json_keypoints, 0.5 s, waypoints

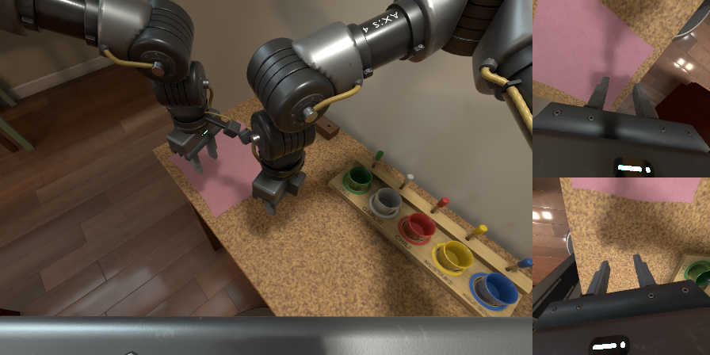R 383 -24 965, 0 0 -100, 85 -53 0, 42. L 488 142 964, 0 0 -100, -85 53 0, 42. Base. Head 0 56. Camera 121 0 1440, 56 0 -83, 0 -100 0
{"right": {"points": [383.4, -23.5, 1084.5, 357.2, -7.8, 964.4, 409.6, -40.4, 964.6]}, "left": {"points": [488.1, 141.6, 1083.8, 461.7, 158.1, 963.8, 514.0, 125.0, 963.7]}, "base": [0.0, 0.0, 0.000], "head": [0.001, 0.978]}

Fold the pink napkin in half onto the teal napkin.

{"right": {"points": [486.5, 39.2, 1040.3, 466.4, 62.7, 920.4, 506.5, 15.7, 920.3]}, "left": {"points": [637.0, 166.6, 1039.1, 616.6, 190.3, 919.2, 656.2, 142.8, 919.0]}, "base": [-0.3, 0.0, 0.000], "head": [0.002, 0.978]}
